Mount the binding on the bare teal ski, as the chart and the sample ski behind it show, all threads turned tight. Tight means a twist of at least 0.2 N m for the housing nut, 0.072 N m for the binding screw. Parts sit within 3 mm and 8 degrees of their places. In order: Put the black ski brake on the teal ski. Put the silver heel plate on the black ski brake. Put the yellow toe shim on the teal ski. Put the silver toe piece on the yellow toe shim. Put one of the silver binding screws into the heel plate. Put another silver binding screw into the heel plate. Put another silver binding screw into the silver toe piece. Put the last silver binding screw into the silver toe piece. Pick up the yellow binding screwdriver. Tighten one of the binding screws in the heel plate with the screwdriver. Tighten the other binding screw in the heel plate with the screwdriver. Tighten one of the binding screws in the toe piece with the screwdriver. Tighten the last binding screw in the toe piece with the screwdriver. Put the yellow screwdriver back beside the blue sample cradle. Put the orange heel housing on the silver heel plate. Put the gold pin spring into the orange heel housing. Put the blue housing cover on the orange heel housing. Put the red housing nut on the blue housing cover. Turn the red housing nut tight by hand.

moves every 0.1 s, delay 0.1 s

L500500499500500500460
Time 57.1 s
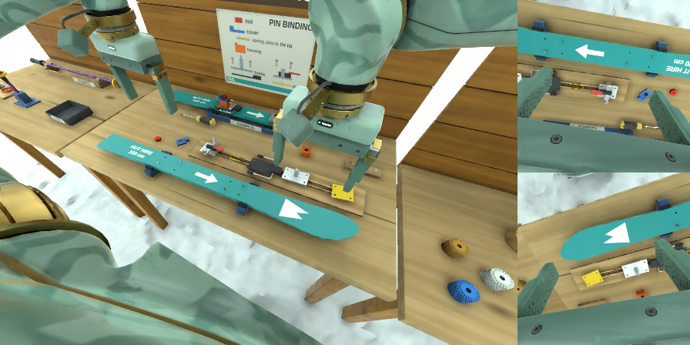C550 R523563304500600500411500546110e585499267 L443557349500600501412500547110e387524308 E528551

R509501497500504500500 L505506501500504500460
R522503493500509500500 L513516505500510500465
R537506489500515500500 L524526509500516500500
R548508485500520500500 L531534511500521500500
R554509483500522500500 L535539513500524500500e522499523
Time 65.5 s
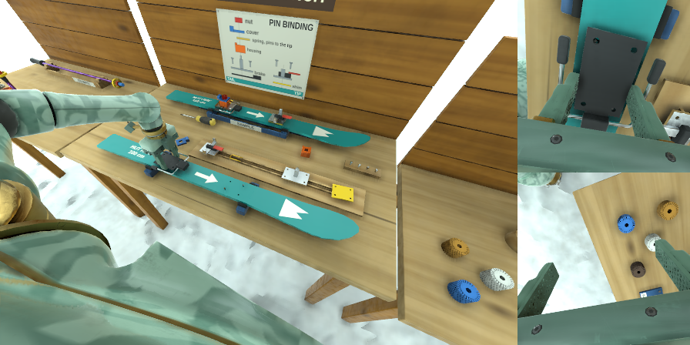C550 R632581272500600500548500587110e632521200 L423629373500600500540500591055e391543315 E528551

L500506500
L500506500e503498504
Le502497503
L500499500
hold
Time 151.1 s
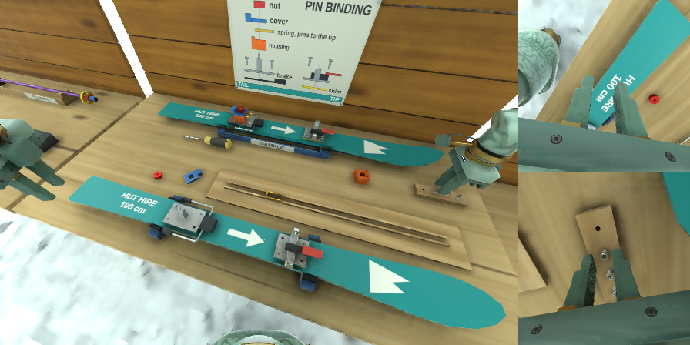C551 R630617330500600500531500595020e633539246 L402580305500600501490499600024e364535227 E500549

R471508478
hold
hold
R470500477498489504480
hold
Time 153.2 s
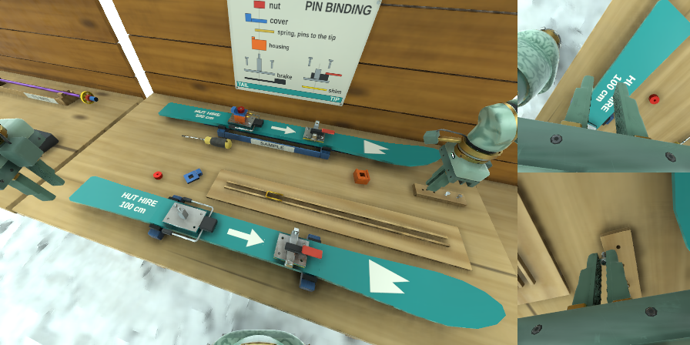C551 R614610328501600500531499595008e634538245 L402580305500600501490499600024e364535227 E500549

R413495466498488503500
R411495465498487503500
R414495464e465504558
R416495463
R418494462499488502500
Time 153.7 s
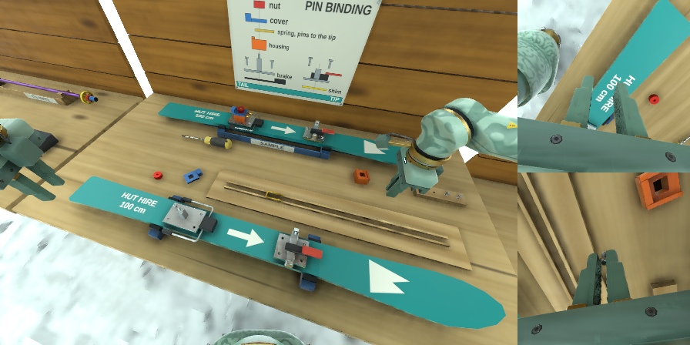C551 R581608321501600500530500595008e629537254 L402580305500600501490499600024e364535227 E500549

R420494461
R423493461498489502500
R426494461498490502500
R428494461
R429494461499491501500
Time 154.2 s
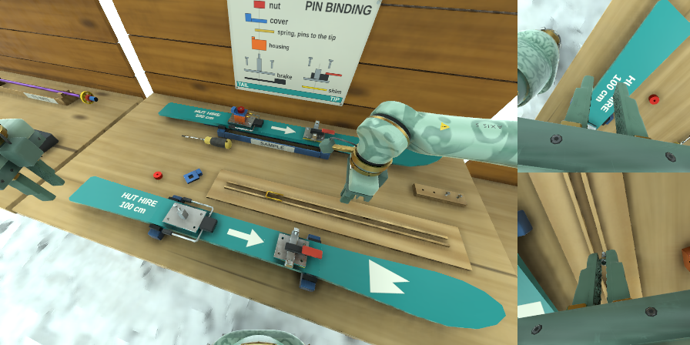C551 R549606315500600500531500595008e615538272 L402580305500600501490499600024e364535227 E500549

R431494461
R433494462499492501500
R434494463499494501500
R435494464
R436494465499495501500
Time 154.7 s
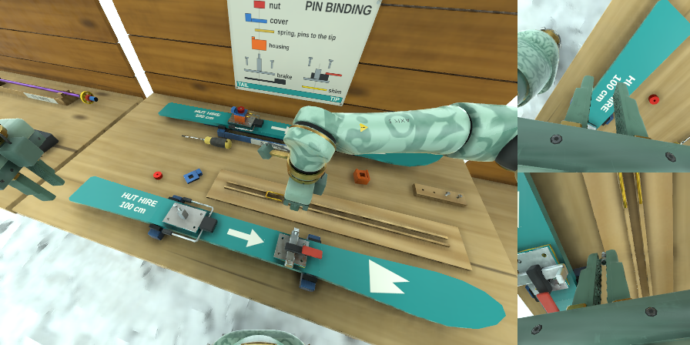C551 R516603308501600500530500595008e588539288 L402580305500600501490499600024e364535227 E500549

R437494467
R438495468500496501500
R439495469
R440495470500497500500
R441496471
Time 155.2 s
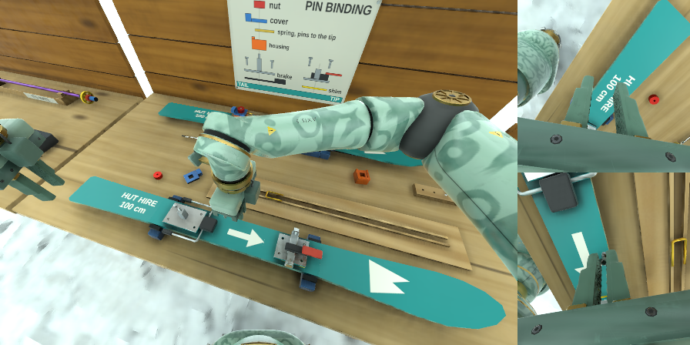C551 R484601301501600500530500595008e556538292 L402580305500600501490499600024e364535227 E500549

R443497472
R449500474
R465506477
R482510480
R493508482
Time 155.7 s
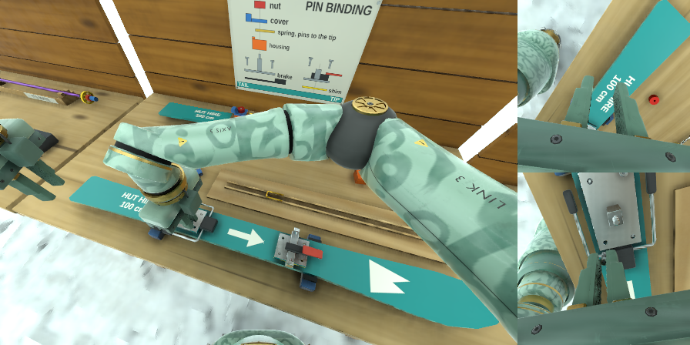C551 R462603297501600500530500596008e534539287 L402580305500600501490499600024e364535227 E500549

hold
hold
hold
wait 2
R500499477
R501500477
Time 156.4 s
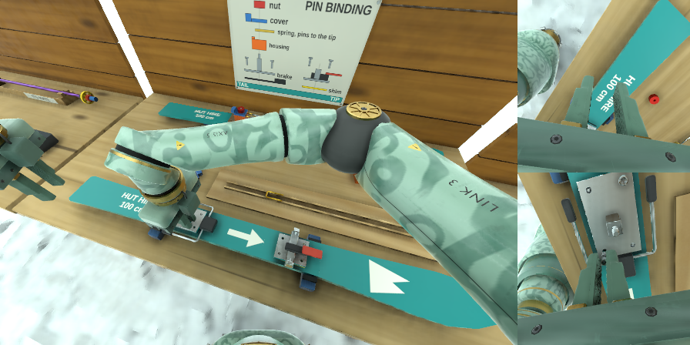C551 R462604298501600500530500595008e534540287 L402580305500600501490499600024e364535227 E500549

R500500478
hold
hold
hold
R499501478500497500500
R499503478500496500500
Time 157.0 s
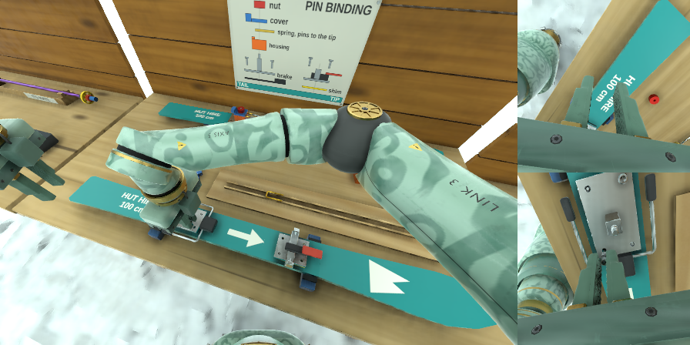C551 R462604298501600500530500596008e534540287 L402580305500600501490499600024e364535227 E500549

R499504478
R499503478499497500500e498516497
R500502477
R500503477
R499503478
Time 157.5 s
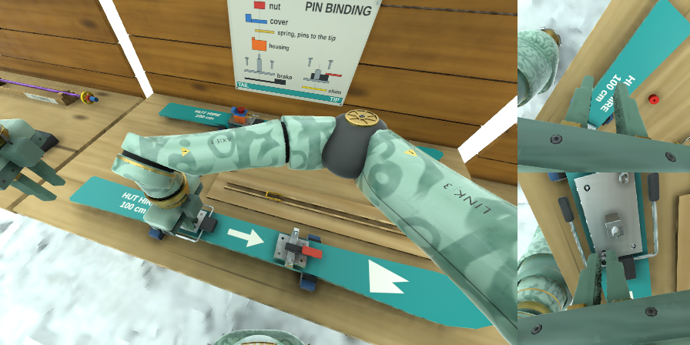C551 R462607298501600500529500596008e534543287 L402580305500600501490499600024e364536227 E500549

R498503478
R498503478
R498503477
R498504477
R498503477
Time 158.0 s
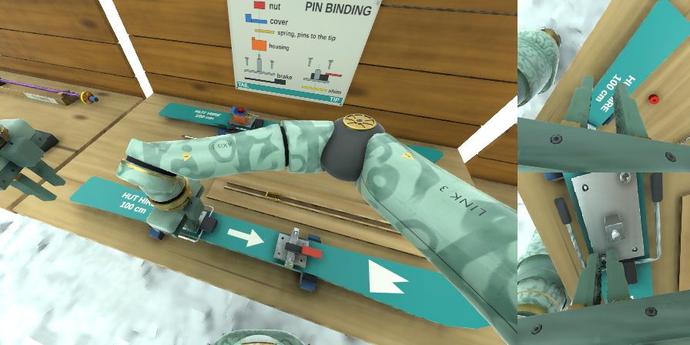C551 R462609298501600500529500596008e534545287 L402580305500600501490499600024e364536227 E500549

R498501478
hold
hold
R498498478499497501510
R498498477499497501508
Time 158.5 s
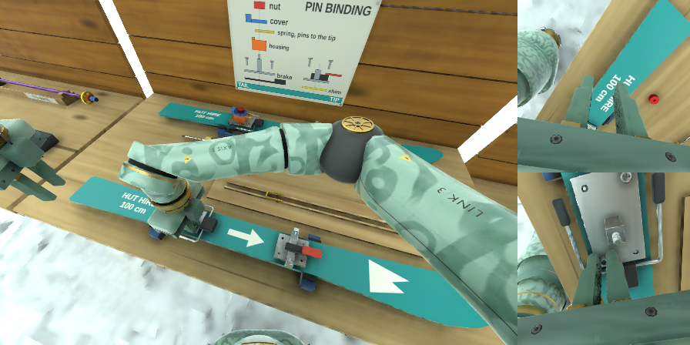C551 R462610298500600500529500596018e534545287 L402580305500600501490499600024e364536227 E500549

hold
hold
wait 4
R497498478
hold
hold
